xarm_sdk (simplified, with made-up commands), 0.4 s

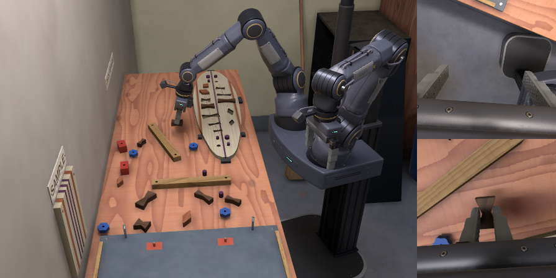R 537 -272 81, 23 -9 -97, -37 -93 0, 18. L 299 434 308, 0 0 -100, 0 -100 0, 110. Base. Camera 946 1376 1080, -26 -80 -54, -95 33 -2
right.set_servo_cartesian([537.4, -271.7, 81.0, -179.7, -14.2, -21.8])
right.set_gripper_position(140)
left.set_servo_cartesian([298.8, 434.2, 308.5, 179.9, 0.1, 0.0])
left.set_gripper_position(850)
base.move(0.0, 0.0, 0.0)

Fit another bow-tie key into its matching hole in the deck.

right.set_servo_cartesian([463.6, -348.3, 81.1, -179.8, -14.2, -22.8])
right.set_gripper_position(67)
left.set_servo_cartesian([298.9, 434.1, 308.5, 180.0, 0.1, 0.0])
base.move(-0.1, 0.1, 0.0)
